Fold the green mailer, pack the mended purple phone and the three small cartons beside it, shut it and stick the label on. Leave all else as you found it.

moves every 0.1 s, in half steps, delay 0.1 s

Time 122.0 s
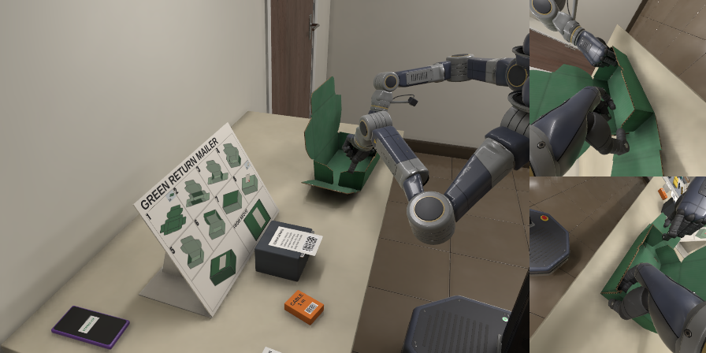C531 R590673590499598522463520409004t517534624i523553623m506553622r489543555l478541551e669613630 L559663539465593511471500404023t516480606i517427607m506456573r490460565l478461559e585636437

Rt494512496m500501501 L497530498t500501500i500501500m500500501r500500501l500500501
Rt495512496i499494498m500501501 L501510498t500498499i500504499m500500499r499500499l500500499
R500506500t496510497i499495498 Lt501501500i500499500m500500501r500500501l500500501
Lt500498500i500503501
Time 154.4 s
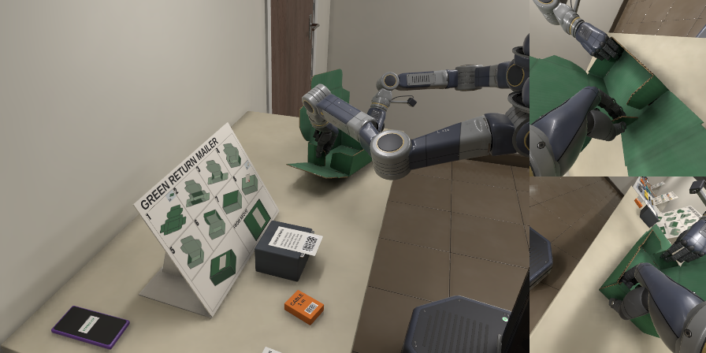C531 R590674596491600503454499411003t517535623i521554622m504552620r489546560l478542551e679622629 L540660561475597505437488423002t516463625i524447626m507446626r490460566l479461559e570616474

Lt500493498i499505498m500504498
Lt502478491i497511495m499510494r500499498l500500498
Lt505465481i495517491m498516489r500500497l501500497
L501504498501498498500t506462478i495518490m498518488r500500497
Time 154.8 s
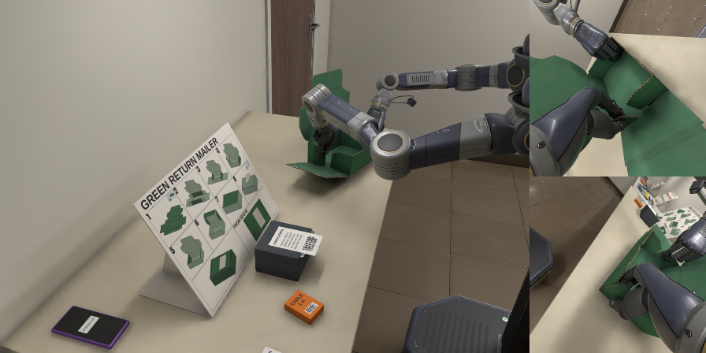C531 R590674596491600503454499411003t517535623i521554622m504552620r489546560l478542551e679622629 L540660561475597505437488423000t515461624i524450625m507448625r490460565l478461558e570616474

L500514496505496496500t506462478i494519490m498519488r500500497l501499497
L501522494509494496500r500500497
L501526494510494494500t506463479m499519489r500500497l500500498
L503526495510492494500r500500497l500500498
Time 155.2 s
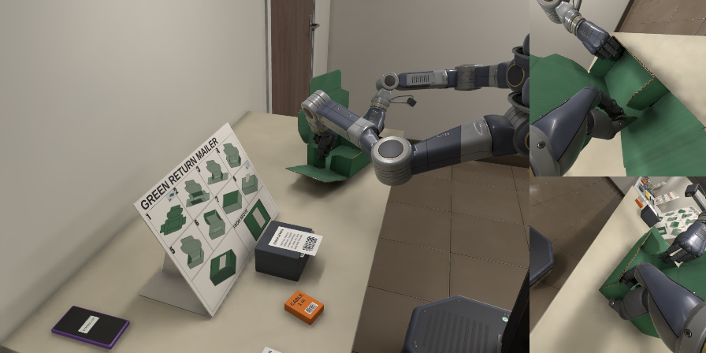C531 R589674596492600504455500411003t517534623i521554621m504551620r489547561l478542551e678622629 L540663561478597510440495420000t515460624i524450625m506448625r490460561l479460555e571620471

L505528496508492495500
Rt496535482i500493497m501494497 L508530498505492496500r500499497l500499498
L512530500503492499500
Rm500495498r500498499 L512524500500494500500e503510490
